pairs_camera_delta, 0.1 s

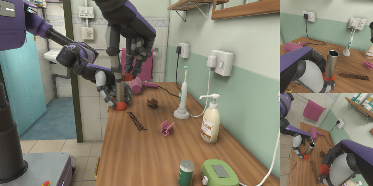R -52 -72 652, -3 94 33, 53 -26 80, 39, tips 26 46 217, 42 110 219, 11 112 219, -18 75 98, -39 73 89. L -102 43 873, 41 88 -23, -77 20 -61, 49, tips 32 -45 217, 42 -115 219, 11 -125 218, -18 -75 98, -39 -73 89. Camera 364, 3 -94 -33

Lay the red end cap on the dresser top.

R: position x=+8 y=+12 z=-32 rotation rx=-0.7 ry=+8.0 rz=+2.8 grip=-15 thumb thumb_x=+1 thumb_y=+30 thumb_z=-9 index index_x=-2 index_y=-15 index_z=-4 middle middle_x=-1 middle_y=-15 middle_z=-6 ring ring_x=+0 ring_y=+0 ring_z=+0 little little_x=+1 little_y=-1 little_z=+0 | L: position x=-1 y=+8 z=+4 rotation rx=+0.1 ry=-0.3 rz=+0.6 grip=-15 thumb thumb_x=-3 thumb_y=-30 thumb_z=-8 index index_x=-2 index_y=+15 index_z=-4 middle middle_x=-1 middle_y=+13 middle_z=-3 ring ring_x=+0 ring_y=-1 ring_z=+0 little little_x=+1 little_y=+1 little_z=+0
